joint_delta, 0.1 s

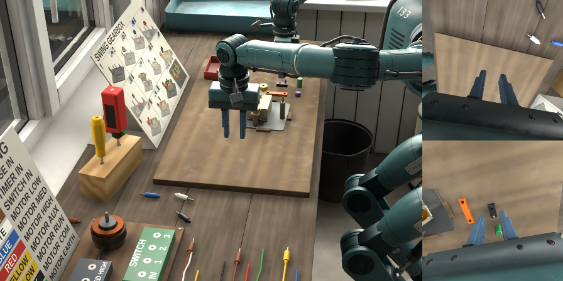R joints 87 46 -93 111 86 -85 66, 423 -176 67, 0 1 -100, -1 -100 -1, 28. L joints 119 50 -124 92 -72 79 124, 493 304 142, -1 0 -100, 100 -1 -1, 27. Torso joints 286. Base. Camera 288 1635 973, 16 -83 -54, -98 -18 -2

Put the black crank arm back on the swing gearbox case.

R475497489494473522510500 B500500500
